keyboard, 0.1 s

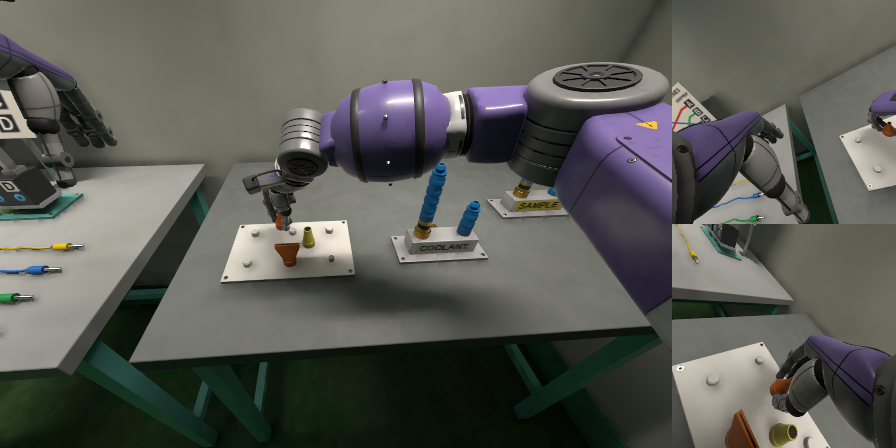R -113 329 408, 0 100 1, -56 0 83, 19, tips 15 30 124, 23 65 125, 5 63 125, -10 42 57. L -316 137 301, 0 100 0, 30 0 -95, 96, tips 15 12 123, 21 -106 124, 4 -106 125, -13 -107 122. Camera 399, 0 64 77, 100 0 0

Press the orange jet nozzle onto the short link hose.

R> d21 r5 s8 q1 x15 thumb 0 2 -1 index 0 -1 0 middle 0 -2 -2
